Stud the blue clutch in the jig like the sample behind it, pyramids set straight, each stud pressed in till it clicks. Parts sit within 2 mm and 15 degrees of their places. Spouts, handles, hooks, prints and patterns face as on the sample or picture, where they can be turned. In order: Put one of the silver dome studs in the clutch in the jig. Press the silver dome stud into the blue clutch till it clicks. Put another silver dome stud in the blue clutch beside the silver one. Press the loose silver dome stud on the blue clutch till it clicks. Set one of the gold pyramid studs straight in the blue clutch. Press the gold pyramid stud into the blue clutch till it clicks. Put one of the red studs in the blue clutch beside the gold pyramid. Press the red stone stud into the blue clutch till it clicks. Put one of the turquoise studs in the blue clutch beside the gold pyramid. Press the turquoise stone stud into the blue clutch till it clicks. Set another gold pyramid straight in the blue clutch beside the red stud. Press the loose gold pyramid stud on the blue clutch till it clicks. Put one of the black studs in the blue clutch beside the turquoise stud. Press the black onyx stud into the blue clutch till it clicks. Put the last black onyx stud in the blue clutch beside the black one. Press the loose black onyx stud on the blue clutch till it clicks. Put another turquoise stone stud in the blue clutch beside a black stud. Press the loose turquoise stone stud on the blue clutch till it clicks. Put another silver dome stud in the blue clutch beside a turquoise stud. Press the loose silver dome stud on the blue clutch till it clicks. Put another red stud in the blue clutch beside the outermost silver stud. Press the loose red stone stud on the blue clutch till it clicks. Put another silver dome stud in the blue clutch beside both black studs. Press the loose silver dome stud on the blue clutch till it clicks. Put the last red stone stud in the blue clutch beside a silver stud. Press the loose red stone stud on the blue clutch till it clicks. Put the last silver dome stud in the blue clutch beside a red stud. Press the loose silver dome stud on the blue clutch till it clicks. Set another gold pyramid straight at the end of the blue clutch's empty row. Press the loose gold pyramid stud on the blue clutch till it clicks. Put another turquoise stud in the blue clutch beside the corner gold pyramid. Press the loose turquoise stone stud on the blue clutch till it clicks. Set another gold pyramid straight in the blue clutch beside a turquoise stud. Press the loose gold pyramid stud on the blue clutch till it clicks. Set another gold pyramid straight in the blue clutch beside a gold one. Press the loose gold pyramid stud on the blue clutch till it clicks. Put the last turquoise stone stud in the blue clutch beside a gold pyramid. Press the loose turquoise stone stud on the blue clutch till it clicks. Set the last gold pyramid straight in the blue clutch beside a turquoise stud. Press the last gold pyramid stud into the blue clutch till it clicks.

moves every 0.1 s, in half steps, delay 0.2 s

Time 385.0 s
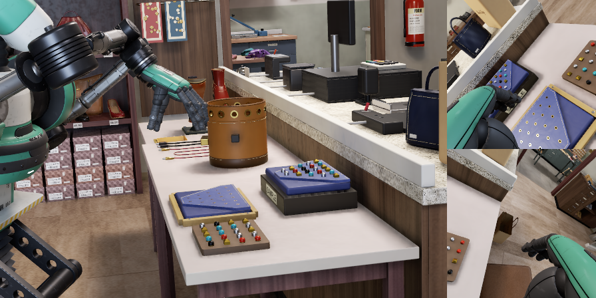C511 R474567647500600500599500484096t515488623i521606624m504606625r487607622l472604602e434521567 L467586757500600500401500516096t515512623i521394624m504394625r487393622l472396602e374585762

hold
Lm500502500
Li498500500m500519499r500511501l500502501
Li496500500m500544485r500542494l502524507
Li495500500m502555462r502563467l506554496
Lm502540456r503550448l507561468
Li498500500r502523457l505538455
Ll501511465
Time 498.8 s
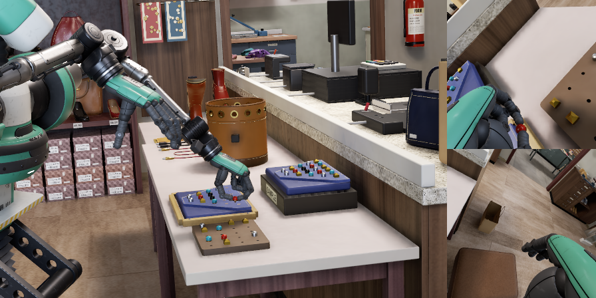C511 R463567599499600500599501484096t515488623i521606624m504606625r487607622l472604602e402533526 L506634728500600500401500510003t518466606i519442608m507455563r490458556l478458551e421532761

L474500609500486502500e491468492
L474500607502486502500e502468486
L477500604502486500500
L478502598502486500500
L483510580500486500500
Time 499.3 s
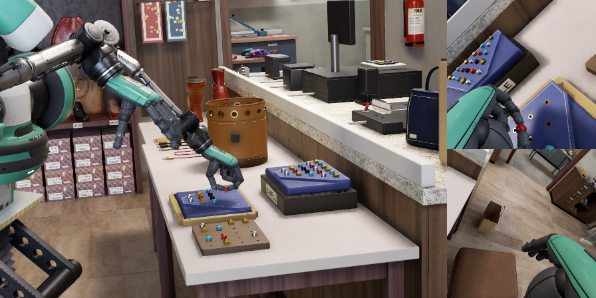C511 R462567599499600500599501484096t515488623i521606624m504606625r487607622l472604602e402533526 L499634759500600500400500497003t518466606i519442608m507455563r490458556l478458551e417524761

L486518559500486500500
L491522531500490500500
L496518513502494500500
L500510502
hold
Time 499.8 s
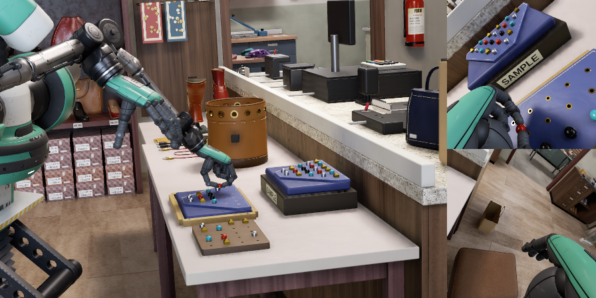C511 R463567599499600500599501484096t515488623i521606624m504606625r487607622l472604602e402533526 L495637776500600500401500486003t518466606i519442608m507455563r490458556l478458551e419525760

hold
hold
hold
L500504500
L500508498
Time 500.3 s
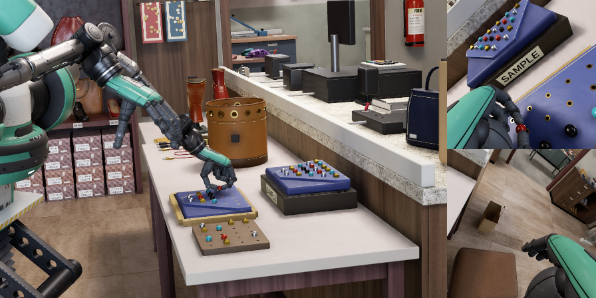C511 R463567599499600500599501484096t515488623i521606624m504606625r487607622l472604602e402533526 L495638777500600501401500485003t518466606i519442608m507455563r490458556l478458551e418527761

L500512500
L502512500
L500510500
hold
L500500500
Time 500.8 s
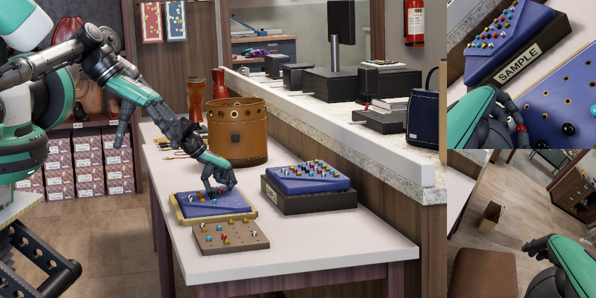C511 R463567599499600500599501484096t515488623i521606624m504606625r487607622l472604602e402533526 L495641777500600501401500485003t518467606i519442608m507455563r490458556l478458551e417529762

hold
hold
Lt500497498i500503498r500499500
L500498500t501500500i500501500r500500499
Lt500501500i500499500r500501500
Lt500502500i500498500r500501500
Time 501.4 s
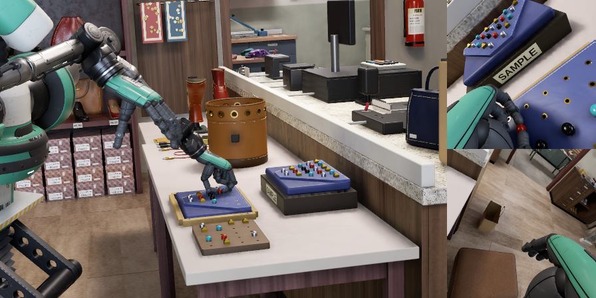C511 R462567599499600500599501484096t515488623i521606624m504606625r487607622l472604602e402533526 L495641777500600501401500485003t518467606i518442608m507455563r490458556l478458551e417530763

Lt500503500i500497499
Lt500503500i500497500r500499500
L500492500t499505500i499494500m500501504r500501502l500502503
L500484500t499502500m500501506r500501506
L506482503m500500506r500501505l501502506
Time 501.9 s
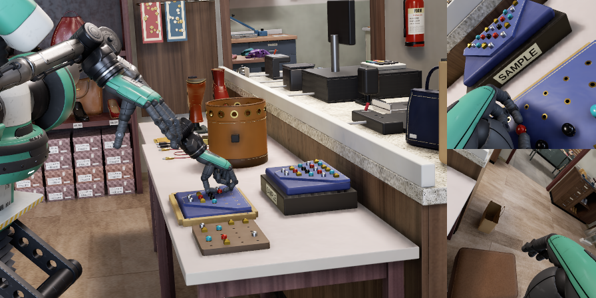C511 R463567599499600500599501484096t515488623i521606624m504606625r487607622l472604602e402533526 L495641777500600501401500485009t518470607i518439608m507455563r490458556l478458551e417530763

L513486506m500500506l500500504
L519494507m499500505r500499504l500500502
L517504505m499501504l500500502
L510514502r500500502
L502522500r500500502
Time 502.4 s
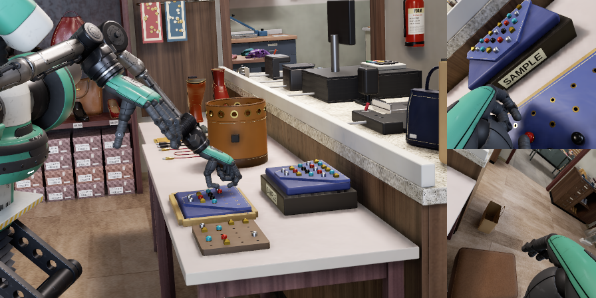C511 R462567599499600500599501484096t515488623i521606624m504606625r487607622l472604602e402533526 L498638777500600500401500485012t517472607i517434608m506456572r490459562l478460557e422525758

L498534500m500500501r500501501l500500501
L498548502r500501501
L500546502
L503542505t502503507l501501501
L508538503498500502500t502505509
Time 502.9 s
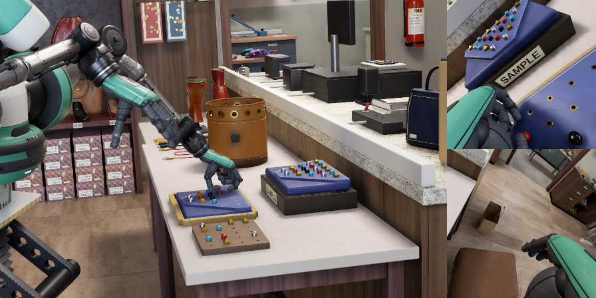C511 R461567598500600500599500484096t515488623i521606624m504606625r487607622l472604602e402533526 L498640777501600501401501485009t516470601i517434608m506457574r490460566l478460559e423529759

Lt502506510
L506538503t502507511
R511502508 L507510505t503508510i500499500
Lt503508510
R509502506 L506518503t503508509
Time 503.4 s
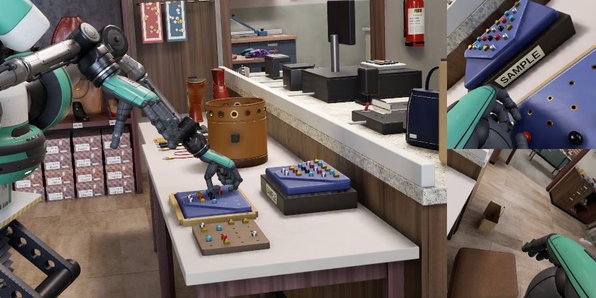C511 R461567598500600500599500484096t515488623i521606624m504606625r487607622l472604602e402533526 L498640777501600501401501485010t516470601i517434608m506457574r490460566l479461559e424529759

hold
hold
hold
L497522504t504505506
L495520503
